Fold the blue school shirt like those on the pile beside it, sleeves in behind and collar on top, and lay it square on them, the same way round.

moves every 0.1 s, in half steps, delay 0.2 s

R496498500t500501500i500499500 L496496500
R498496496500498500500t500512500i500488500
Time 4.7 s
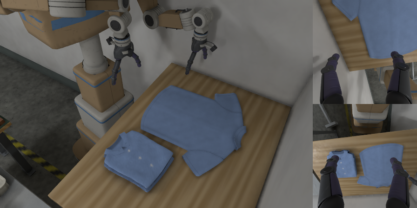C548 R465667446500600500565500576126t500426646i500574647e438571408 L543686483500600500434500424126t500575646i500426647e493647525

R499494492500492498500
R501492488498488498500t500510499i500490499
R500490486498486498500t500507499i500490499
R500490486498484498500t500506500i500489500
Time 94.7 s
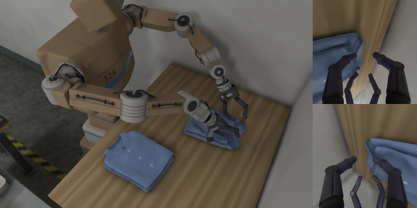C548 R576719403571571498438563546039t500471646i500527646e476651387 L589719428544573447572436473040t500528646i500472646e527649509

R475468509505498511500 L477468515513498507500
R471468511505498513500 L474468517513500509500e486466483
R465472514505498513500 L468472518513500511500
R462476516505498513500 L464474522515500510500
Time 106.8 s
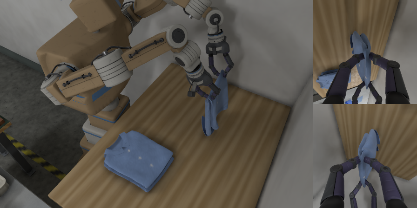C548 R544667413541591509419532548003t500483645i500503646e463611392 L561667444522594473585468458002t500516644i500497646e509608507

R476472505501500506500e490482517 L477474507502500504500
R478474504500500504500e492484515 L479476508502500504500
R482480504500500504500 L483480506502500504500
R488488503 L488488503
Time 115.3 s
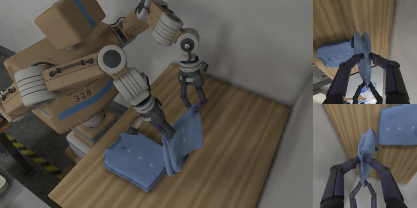C548 R503659363538592502431527567003t500483645i500503646e421605362 L527659390512595472573473437002t500516644i500497646e492605460

R469496507502498504500e481488490 L469496511502498504500
R465496508502498504500 L465496512
R463496508502498504500 L461496512502498504500
R459494510503498506500 L457494515502498504500
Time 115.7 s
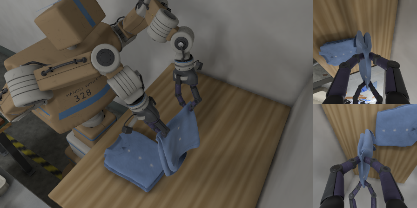C548 R498659364536593503429525566003t500483645i500503646e418603361 L522659391510596473574475438002t500516644i500497646e492603461

R457494513503496506500 L455494515503498506500e493488511
R455494513503496506500e471486489 L453494515503498506500e491486513
R453496511503496506500e469486489 L451496515503498506500e491486513
R449494512503496506500 L447494516503498506500e491486513
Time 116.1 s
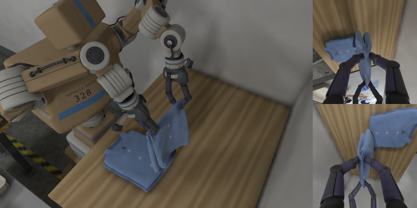C548 R490658366533594505427522565003t500483645i500503646e413601357 L513658393508596475576478439002t500516644i500497646e491601464

R449494514503496506500 L445494516503498506500
R447494514503498508500 L446494518503498506500
R447496514503496508500 L446496518505498508500
R447496516503496508500e469492489 L444496518505498508500
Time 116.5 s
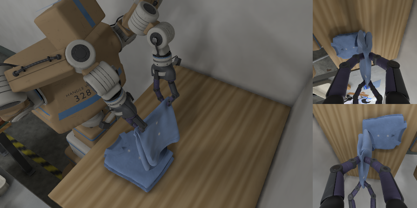C548 R480657369530595508425518563003t500483645i500503646e405598354 L502657396505597476577481439002t500516644i500497646e490597468

R445496516503496508500e465488494 L444496518505498508500
R445496516503496508500e467490494 L444496520503498506500e493488513
R446496518503496508500 L444496520503498508500e494488515
R448498518503496508500 L446498522503498508500
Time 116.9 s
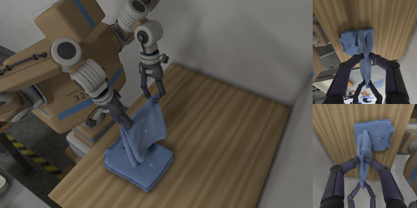C548 R468657372524596511422513562003t500483645i500503646e396596351 L490657400501598479579487440002t500516644i500497646e488595471

R448498518503496508500 L446498522503498508500
R450500520503496508500 L448500522505498506500
R452500521503496508500 L448500524505498506500
R454500521503496508500 L450502523503498508500
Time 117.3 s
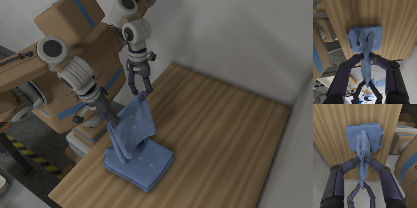C548 R458657375520597513420509560003t500483645i500503646e391596348 L480657403497598481581491441002t500515644i500497646e488594473

R456500521503498508500 L454502523503498508500
R460502522503498508500 L458504523505500508500
R462504522503498508500 L460504522505500508500
R464504522503498508500 L462504522505500506500
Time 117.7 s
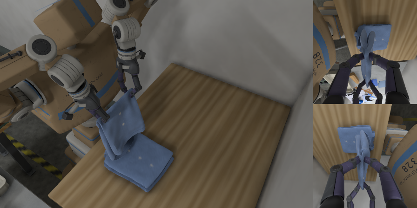C548 R448658379515598515419503558003t500483645i500503646e386597346 L468658408493598484582497443002t500515644i500497646e489594474

R466504520503498508500 L466502524503500506500
R472502519503498508500 L470502521503500506500
R474502519503498508500 L472504519503500506500
R478502517503498506500 L476504517505500506500
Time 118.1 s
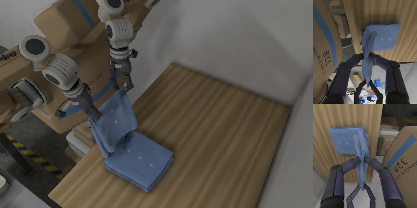C548 R441659383510598517418498557003t500483645i500503646e384598344 L461659412489598486582501443002t500515644i500497646e491595474

R481502512502498504500 L481500514
R487500509 L487498511
L495498507500500502500
hold
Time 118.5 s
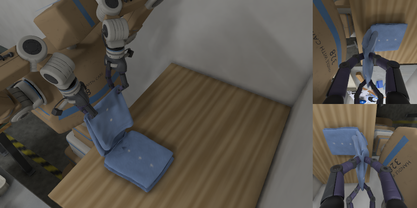C548 R437660385507598519417495556003t500483645i500503646e383598343 L457660415487598488582504443002t500515644i500497646e492595473

hold
hold
hold
R500498504
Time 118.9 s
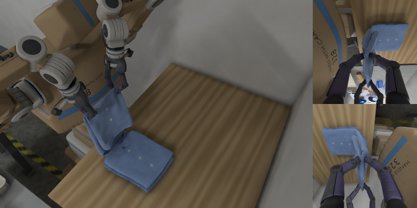C548 R437660385507598519417495556003t500483645i500503646e384598343 L457660415486598489582505443002t500515644i500497646e492595473

hold
R500498504
hold
hold
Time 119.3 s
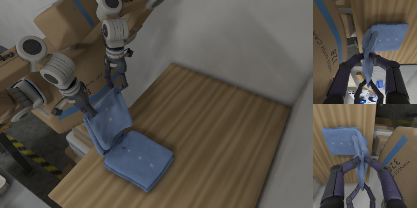C548 R437660386507598519417495556003t500483645i500503646e384598343 L457660415486598489582505443002t500515644i500497646e492595473

hold
hold
hold
hold
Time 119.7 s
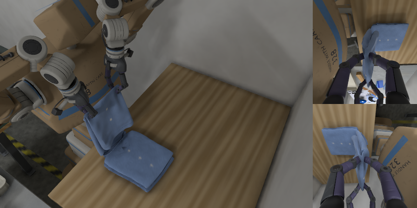C548 R437660386507598519417495556003t500483645i500503646e384598343 L457660415486598489582505443002t500515644i500497646e492595473

R497502506500500502500 L497504506
R493508509 L493508509502500502500
R489514509502500504500e499506494 L491512509502500504500
R487516511504498504500 L489516511503500506500
R487518511505498506500 L487520511503500506500
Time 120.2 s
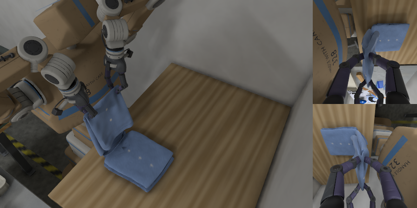C548 R437661386506598519417494556003t500483645i500503646e384599343 L457661415486598489582506443002t500515644i500497646e493596473

R489522511 L489522511503500506500
R491524509502500504500 L491524509502500504500
R493524509502500504500 L493524509502502504500
R495524507502500504500 L495524507
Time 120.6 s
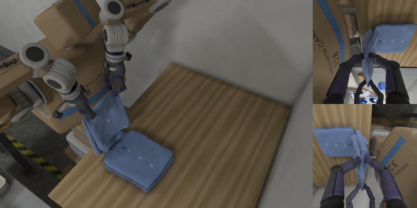C548 R434666388503598521417490555003t500484645i500504646e385601340 L454665417482598491582510443002t500515644i500497646e496599471

R497522506502500504500 L497522506502500502500
R496518504 L497520506
R498512504 L498514504500500502500
R498506502 L498508504
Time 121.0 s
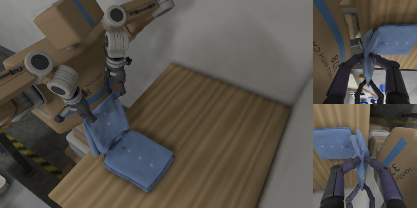C548 R433671389500597523418487555003t500484645i500504646e387604338 L453671418480598493581513443002t500515644i500497646e499602469

R498502502
hold
hold
hold
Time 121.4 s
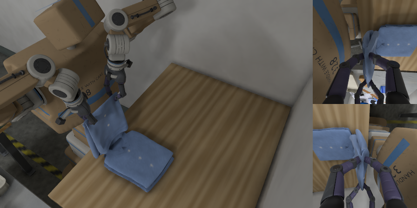C548 R433673389500597523418487555003t500484645i500504646e387605337 L453673418479598493581513443002t500515644i500497646e500604469

hold
L500496502
L502496502
hold
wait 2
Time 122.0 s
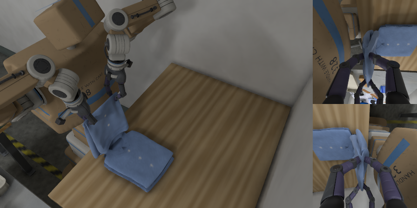C548 R433673389500597523418487555003t500484645i500504646e387605337 L453673418479598493581513443002t500515644i500497646e500604469

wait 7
R504502500 L504502500
R510506497 L510508495
R515512492 L515512492
R517514490 L517512492
R519514490 L519514490
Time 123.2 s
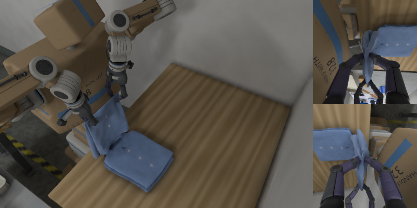C548 R435675388500597523418487555003t500484645i500504646e389606337 L455675416479598493581513443002t500515644i500497646e501605468

R519514490500500500500 L519516488
R523518487 L523518487
R525518485 L525518487
R526520483500500500500 L529520485500500502500
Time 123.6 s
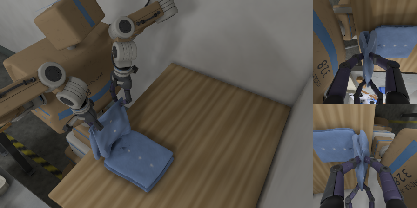C548 R438678385499597524418486555003t500484645i500504646e391607337 L459678414479598493581514443002t500515644i500497646e502606467

R528520483 L528520483
R530522481500500500500 L528522481
R530522481e523506506 L530522483498500500500
R530522481500500502500 L532522480
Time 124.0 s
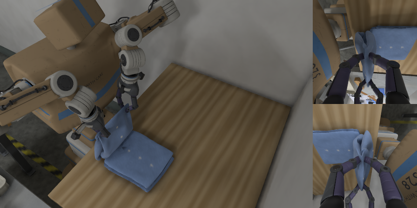C548 R444683381499597524418485555003t500484645i500504646e396609336 L465683410478597494581515443002t500515644i500497646e504609466

R530522483 L532522482498500502500e505512493
R530524481 L532526482
R532526480 L532526480
R532526480 L530526481498498500500
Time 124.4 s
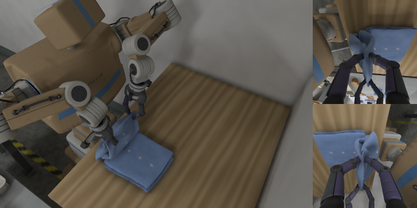C548 R452689376497597525418484554003t500484645i500504646e402612337 L472689405476597494580516443002t500515644i500497646e505613463

R530526481500500500500 L530526481
R530528481 L530528481498500502500
R528528481 L528528483
R526528483500500500500 L528528483
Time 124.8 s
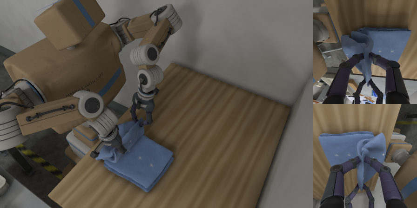C548 R458694372497597525418483554003t500484645i500504646e406614338 L478694401476597493581516443002t500515644i500497646e506616461

R526526483 L528526483
R526526483 L526526483498500500500
R524526483500500500500 L525526485498500502500
R523526485 L523526487
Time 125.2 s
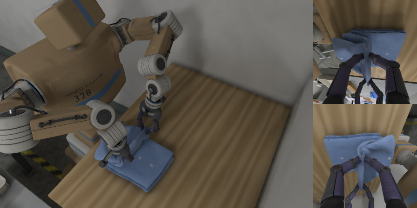C548 R464701368496597526418483554003t500484645i500504647e412618339 L484700396475596493580517443002t500515644i500497646e506620458

R523524487 L523524487
R519522490500502500500 L519522488498500500500
R517520490 L519520488498500502500
R515518490500500500500 L517518490
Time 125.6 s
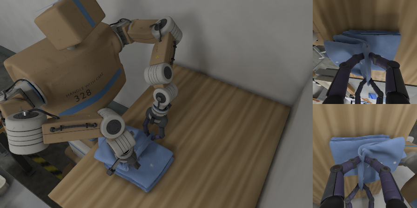C548 R469707364496596526418482554003t500484645i500504647e417622340 L489706393473596493580518443002t500515644i500497646e506625455

R515516490 L515516492
R513514493 L511514495
R510512495 L510512495498498500500
hold
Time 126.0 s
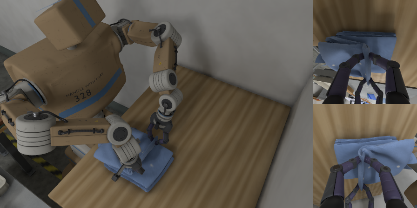C548 R473711361495596527418481554003t500484645i500504647e421626342 L493711390472596493580519442002t500515644i500497646e505629452

R500500502 L502500502
hold
hold
hold
R498496502500500502500
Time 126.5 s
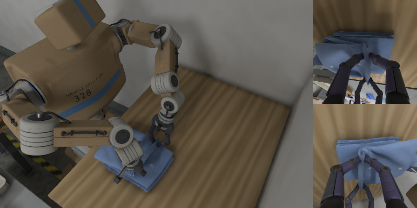C548 R474712361496596526418482554003t500484645i500504647e422626342 L494712390472596492580518443002t500515644i500497646e505630451

hold
hold
R498498502
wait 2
R502498500 L502498502
R506500499500500498500 L506500499
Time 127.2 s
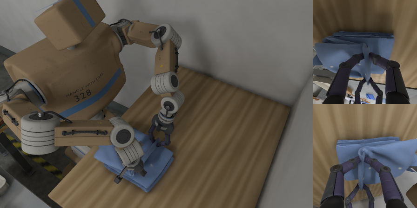C548 R474712361495596527418481554003t500484645i500504647e423626342 L494712390472596492580518443002t500515644i500497646e505630451

R508500497498500498500 L510500497500500498500
R510500495498500498500 L510500495
R511500493498500498500 L511500495498500498500
R513502495498500498500 L513502495498500498500
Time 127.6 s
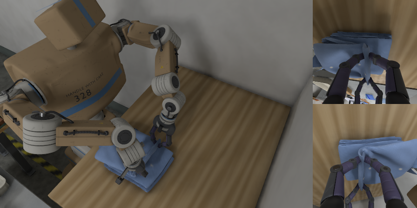C548 R476713360496597526418482554003t500484645i500504647e424627343 L496712388473596492580518443002t500515644i500497646e504631450

R515500494498500496500 L515500494498500496500
R515500492 L515500494498500496500
R515500490498502496500 L515500492496500496500
R515500492 L515500492
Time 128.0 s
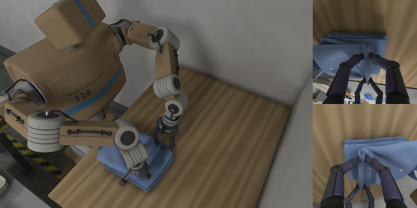C548 R479713358498597525417484554003t500484645i500504646e426628345 L500713387475596490580515443002t500515644i500497646e503631449

R515498492498500498500 L515500494498498498500
R513498493498500496500 L515498494498498498500
R511498495 L513498495496500498500
R510498495 L511498495496500498500
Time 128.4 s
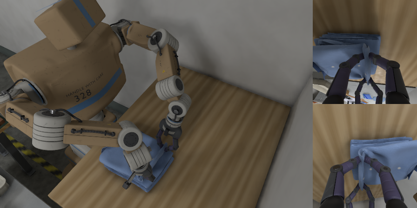C548 R483714356499597524418486555003t500484645i500504646e427629347 L503714385476596489581514443002t500515644i500497646e502633448

R510498495498500498500 L510498497
R506498497 L506498499
R502498500
R498498502
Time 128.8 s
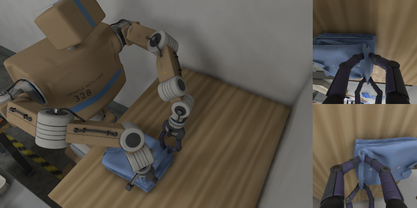C548 R485714354501597523417488555003t500484645i500504646e429629348 L506714383476596487581512443002t500515644i500497646e501634447

hold
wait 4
R496498502 L496498504
hold
hold
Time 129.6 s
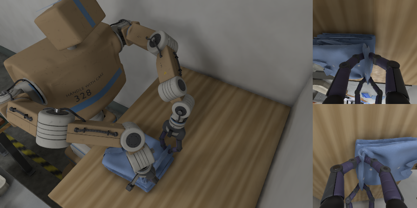C548 R485714354501597522417488555003t500484645i500504646e429630348 L506714383476596487581512443002t500515644i500497646e501634447

hold
R496498502500502500500 L500498504
L502498504498502498500
R498498504500504500500 L502498502498504498500
R499498506498506498500 L504498502500506498500
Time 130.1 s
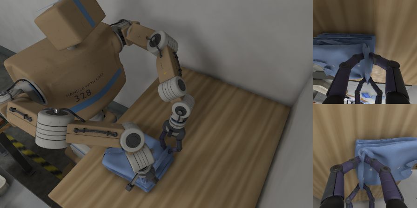C548 R485714354501597523418488556003t500484645i500504646e429630348 L506714383476596487581512443002t500515644i500497646e501634447

R498498504498506498500 L504498502500506498500
R496498504500506498500 L502498502498506500500
R498498504 L504498504498504500500
R498498504500504500500 L504498504
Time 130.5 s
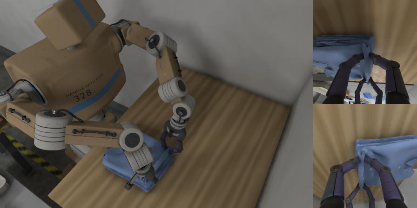C548 R485714354503598522420489559003t500484645i500504646e428630347 L507714382477597487579511439002t500515644i500497646e500634446

L500498504500502498500
L498498504
hold
hold
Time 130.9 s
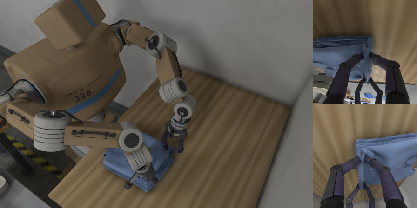C548 R486714355503598522421489561003t500484645i500504646e428630346 L508714382477597487577510437002t500515644i500497646e500634446

R500496502498500498500t500521490i500469479 L500496502t500481491i500530479
R502496500498500496500t500509496i500489491 L502496502498498498500t500492497i500510492
R502496498498500496500t500495500i500513499 L502498502496498496500t500506501i500486500
R502498500498500496500t500490501i500522500 L502498502t500511502i500478501
R504498500496500496500t500488501i500523501 L502496500498500496500t500513502i500477501
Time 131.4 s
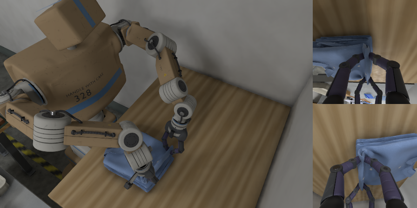C548 R486714354505598521421491561004t500484645i500504646e427630346 L508714382478597487578509438002t500515644i500496646e500634446

R504498498496500496500t500493501i500515501 L502498500498500496500t500507501i500486501
R502496498498500496500t500498500i500505500 L502498502498498496500t500502500i500495500
R502496500498500496500t500501500 L502498502498498496500t500499500
R502496500498500496500 L502496500496498496500i500501500
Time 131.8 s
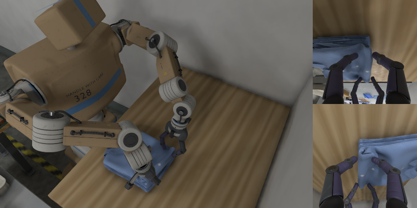C548 R487714353507598518421495561038t500472646i500527646e427629346 L509714381481597484578506438038t500527646i500473647e501634447

R504498500498500496500 L502496500496498496500
R504498498498500496500 L502496502498498496500
R504498498498500496500 L504496502498498496500
R502496500498500496500 L502498500498500496500
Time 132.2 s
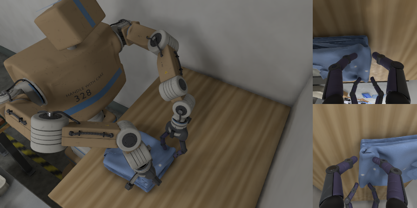C548 R488714352510598517421498561037t500473646i500527646e426629345 L510714380483597482579502439036t500526646i500474647e502633448

R502496500496500496500 L502498500495500494500
R504496498495500494500 L504498500495498494500
R506498497495500494500 L506496499495498494500
R506498495495500494500 L506496497495498494500
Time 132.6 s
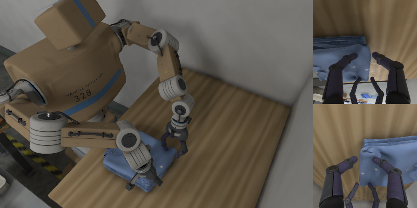C548 R489714352512598515421500561037t500473646i500527646e426629345 L511714380486597480579499439036t500526646i500474647e503633448

R508498495495500492500 L506496497495498494500
R508496495495498492500 L508496497495498492500
R508496495493498493500 L508496497495498492500
R509496493493500493500 L506498497493498493500
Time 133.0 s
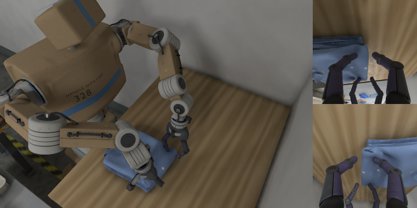C548 R491714350516598512421506561037t500473646i500527646e425629344 L513714378490597477580494441036t500526646i500474647e504632449

R510496495495500492500 L506498497493498493500
R508498495495500494500 L506498497495498492500
R506498497495500494500 L508496497495496494500
R504496498495500494500 L504496500496498496500
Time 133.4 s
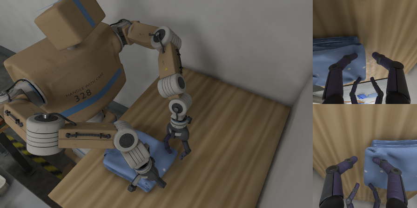C548 R494714348521597508421512560037t500474646i500527646e424629343 L515714377496596473581487442036t500526646i500474647e505632450

R504496500497500494500 L504498500498498496500
R502496500
hold
hold
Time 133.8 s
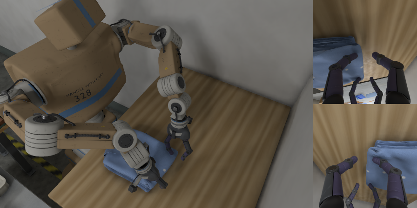C548 R495714347525597505421517559037t500474646i500527646e424629342 L516714376500596471581483444036t500526646i500474647e505632451

hold
R494490505500500502500 L495490507
R491482507 L491482509500500502500
R489476509500498502500 L487476509
R485474510502498504500 L483474510502500504500
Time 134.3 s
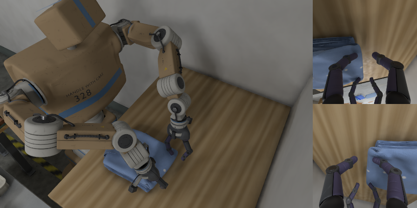C548 R495713347525597506421517559037t500474646i500527646e424629342 L516713376500596471581483444036t500526646i500474647e505631451

R481472510 L481472512502500504500
R479474512502498504500 L480474516502500504500
R476476517503498506500e492482505 L474476519502500504500
R470482521505498506500e490482501 L470482521505500506500
